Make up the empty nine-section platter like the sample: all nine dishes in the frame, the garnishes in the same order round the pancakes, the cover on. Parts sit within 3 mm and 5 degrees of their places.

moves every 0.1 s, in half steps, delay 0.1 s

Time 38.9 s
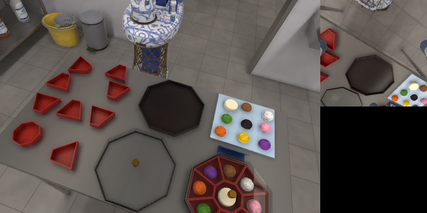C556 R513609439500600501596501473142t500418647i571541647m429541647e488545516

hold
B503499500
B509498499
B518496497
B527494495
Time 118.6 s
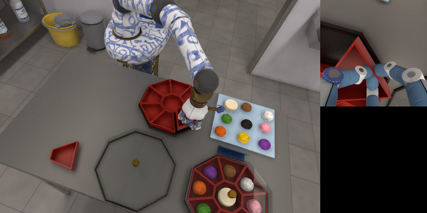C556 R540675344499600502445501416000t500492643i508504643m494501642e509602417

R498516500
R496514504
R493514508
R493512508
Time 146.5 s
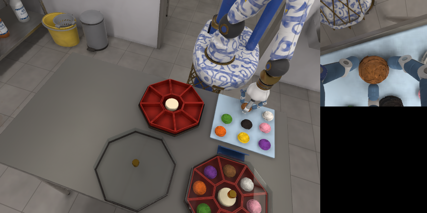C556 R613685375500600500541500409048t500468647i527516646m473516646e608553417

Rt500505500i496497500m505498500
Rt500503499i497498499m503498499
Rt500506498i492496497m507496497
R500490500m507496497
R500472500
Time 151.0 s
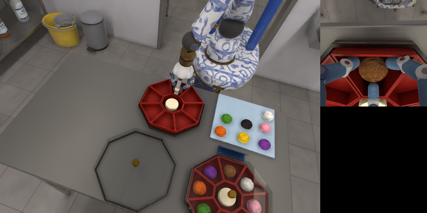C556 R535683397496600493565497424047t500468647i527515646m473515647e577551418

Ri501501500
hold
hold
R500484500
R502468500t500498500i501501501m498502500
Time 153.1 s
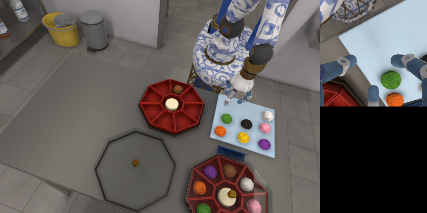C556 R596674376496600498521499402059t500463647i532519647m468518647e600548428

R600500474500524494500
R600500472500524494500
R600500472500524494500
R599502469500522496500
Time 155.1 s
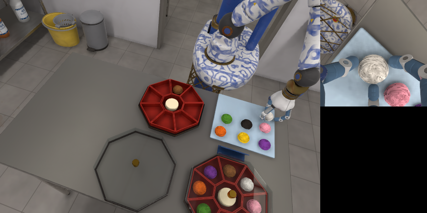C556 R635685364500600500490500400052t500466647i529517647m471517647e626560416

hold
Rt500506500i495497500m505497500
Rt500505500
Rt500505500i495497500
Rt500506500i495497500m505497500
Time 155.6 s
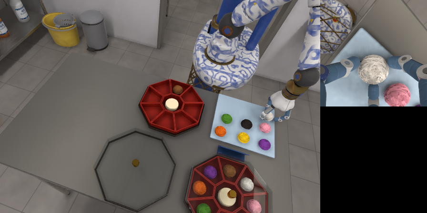C556 R635685364500600500490499400045t500470647i526515647m474515647e626560416

Rt500504499i496498498m504498498
Rt500506498i492496497m508495497
R498492500
R498474500
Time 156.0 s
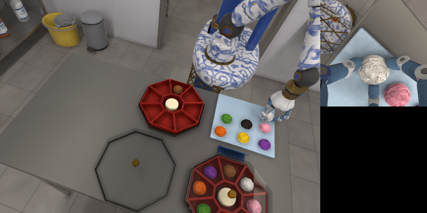C556 R635685364500600500490500400043t500471647i525515647m475515647e626560416

R496460502
R490452503
R471456506
R445466512
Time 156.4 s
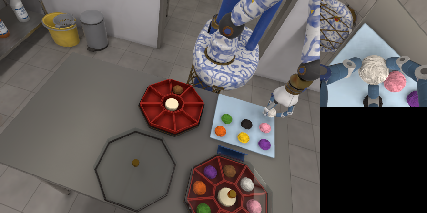C556 R632675365500600499490499400042t500471647i525515647m475515647e620555422

R422480518500500502500
R408490521
R402496523500500504500
R400498522e463486513
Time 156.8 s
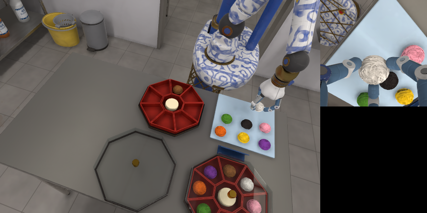C556 R613672369499600499490499400042t500471647i525515647m475515647e608550426

R400500522500498504500e465488513
R402500523
R400500522500500506500
R398500524
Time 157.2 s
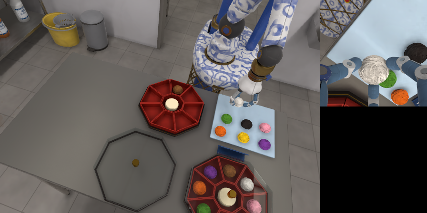C556 R595672373498600498491498400042t500471647i525515647m475515647e601548428

R400500524500500504500
R400500522500500504500
R398502522500500506500
R398502522
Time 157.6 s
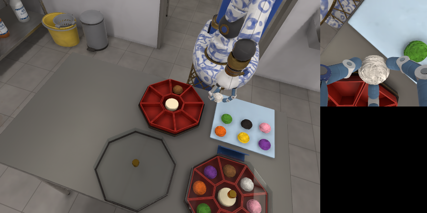C556 R570672379496600498491497400042t500471647i525515647m475515647e592547429

R402504521500500504500
R412506519500500504500
R431510515500500504500
R453514510500500504500
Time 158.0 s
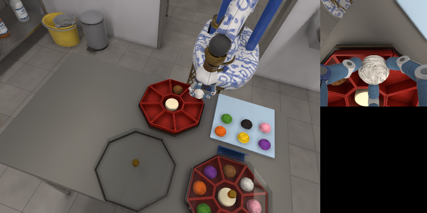C556 R554673383495600497491497400042t500471647i525515647m475515647e590548426

R473514506
hold
hold
hold
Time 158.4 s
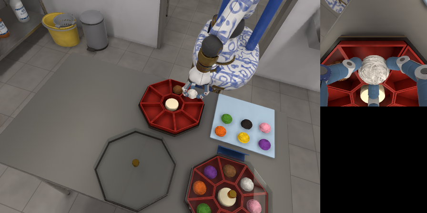C556 R549675384494600497492496400042t500471647i525515647m475515647e589549422

R498514502498500502500
R498530502
R498532500498500502500
R498526500
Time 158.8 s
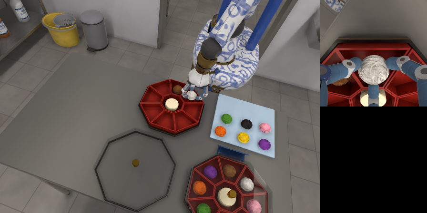C556 R548679384493600496492495400042t500471647i525515647m475515647e589550419

R500518502
R500512502t500504498i495496498m506497498
R500506500498500500500t500501499i498499499m502499499
R500502500t500499500i500501500m499500500
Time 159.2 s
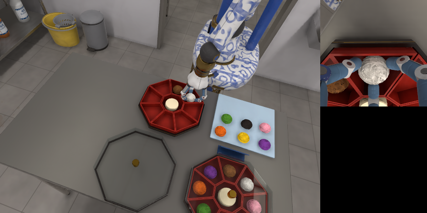C556 R548683385493600495492495400043t500471647i526515647m475515647e587551414

Rt500499500i501501500m499501500
Rt500498500i502501500m498501500
R500496500t500499500m499501500e508500499
R500494500i501501500
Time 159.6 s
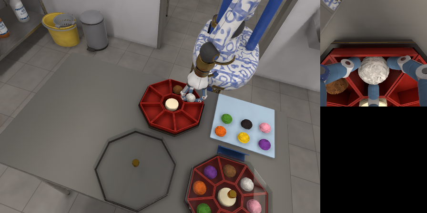C556 R548683385493600495492494401047t500469647i527516647m473515647e587551414

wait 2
Ri499500500
hold
R500496500
R500482500i500499500
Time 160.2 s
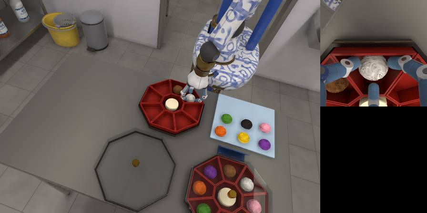C556 R548682385493600495492494401047t500469647i527516647m472516647e588551415

R502470500t500497500i502501500m498501500
R510468497t500494500i506503500m495503500
R521470488502498500500i505503500
R542478475502496498500
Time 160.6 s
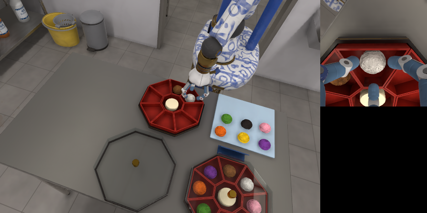C556 R550676384493600495492494401054t500465647i530518647m470518647e590549422

R563486465502496498500
R578494456502494496500
R586498452502494496500
R588498451502492496500
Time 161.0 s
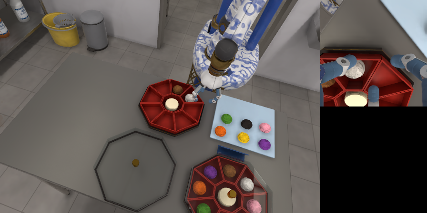C556 R564674376494600497496496400059t500463647i532519647m468519647e596549422

R592500451500492494500
R590500451500492494500
R590500451502492494500e544516477
R590500451502492494500
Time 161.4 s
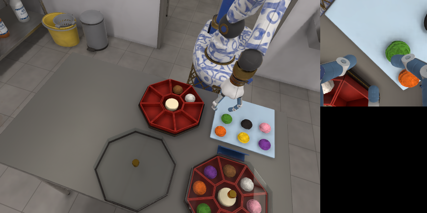C556 R581674367496600498501498400059t500463647i532519647m468519647e601550419

R588502451502492496500
R580506456502494496500
R569510461500494496500
R548512474
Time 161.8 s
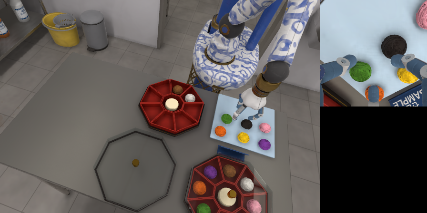C556 R602675355498600501506501400059t500463647i532519647m468519647e613556412

R529512484500498498500
R515508491
hold
hold
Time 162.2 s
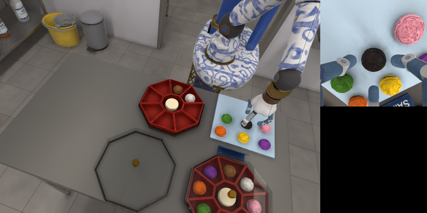C556 R608677352499600501508501400059t500463647i532519647m468519647e615558410

hold
R498510500
R498522502498500498500
R500526502
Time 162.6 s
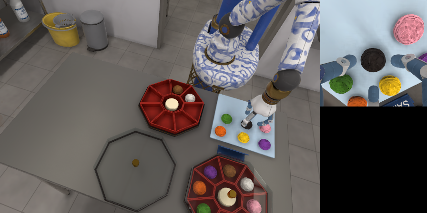C556 R607678352500600500508500400059t500463647i532519647m468519647e615559409

R500526502t500503500i498498500m503498500
R500524500t500503499i496497499m504497499
R500520500t500502500i498499500m502499500
Rt500503499i496498499m503498499
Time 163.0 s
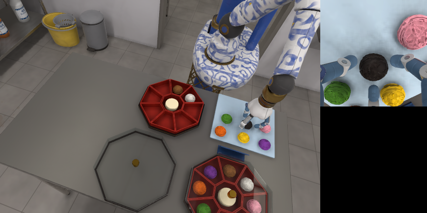C556 R607684352500600500508500400053t500465646i530517646m470517646e616561406

Rt500500501i500501500m500501500
R500500500
Rt500504500i497498500m504498500
Rt500506500
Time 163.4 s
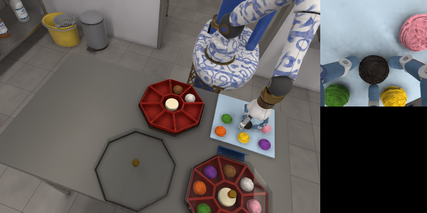C556 R607685352500600500508500400051t500466647i529517646m471517646e616561405

hold
Rt500505500i496498500m503498500
Rt500502499i498499500m501499500
Rt500505498i494496498m506496498
R500490500t500505498i494496498m507496498
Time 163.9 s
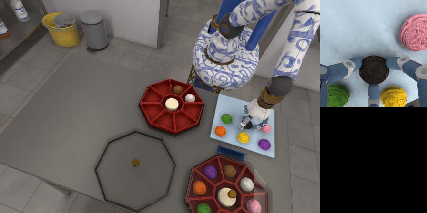C556 R607685352500600500508500400044t500471647i526516647m474515647e616561405

R500472500t500506498i493495497m508495497
R494458502i493496498m507496498e496484526
R486452501500498500500
R468458500502494500500
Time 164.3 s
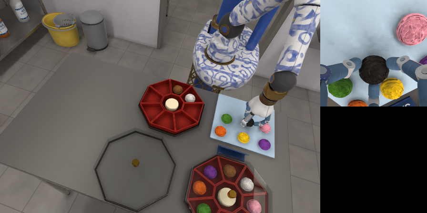C556 R607678353501600500508500400042t500472646i525515646m475515646e615559409

R438470499504490500500
R416482498504488500500
R402492498504486502500
R394496500504486502500
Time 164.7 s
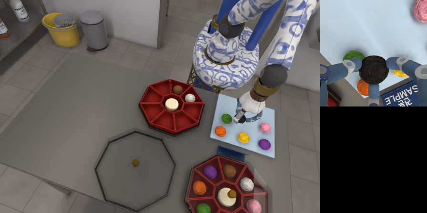C556 R592672352501600502516502401042t500472646i525515646m475515646e609556410

R392500498504484500500
R392500498504484500500e466512467
R394500500504484502500
R394500500504484502500
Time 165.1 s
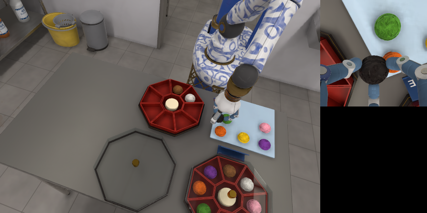C556 R566672352500600505529505404042t500472646i525515646m475515646e598558402

R394502500504484502500
R398504498504484502500
R406504499504488502500
R426508500502492502500
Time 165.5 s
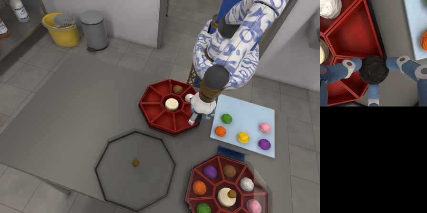C556 R544673352500600508540508409042t500472646i525515646m475515646e588562395

R450514500500494502500
R474512500500496502500e493514483
R490506499e503508490
R498500500500500502500
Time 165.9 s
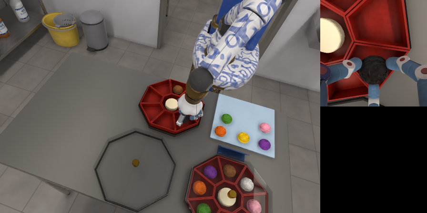C556 R537675352499600509542508410042t500472646i525515646m475515646e584565392

hold
R502500500
hold
hold
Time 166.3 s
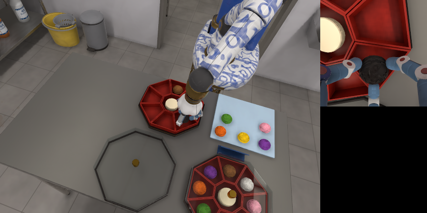C556 R537675352498600509542509410042t500472646i525515646m475515646e585565392

R502500498
hold
hold
hold
R498514502500500502500
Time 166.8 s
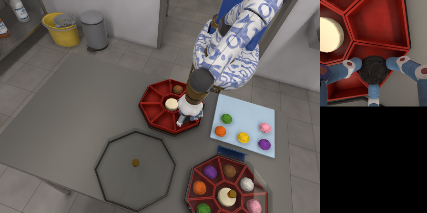C556 R537676351498600509542509410042t500472646i525515646m475515646e585565392

R498528502498500502500
R500530502498500502500
R500524502
R500516500
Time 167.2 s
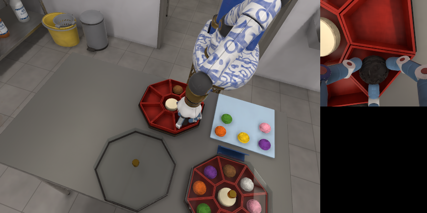C556 R537681352497600508542508410042t500472646i525515646m475515646e584567390

R498512500t500504499i495497498m505497498
Rt500501500i498499500m502499500
R500502500t500499500i501500500m499500500
Rt500499500i501501500m499501500
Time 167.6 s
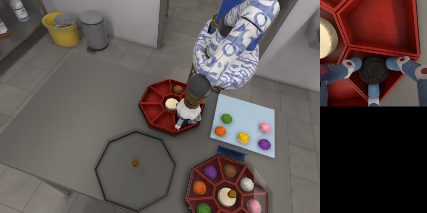C556 R536683352497600508542508410043t500471647i525515647m475515647e584568389

Rt500498500i502501500m498501500
hold
hold
Ri503501500m498501500
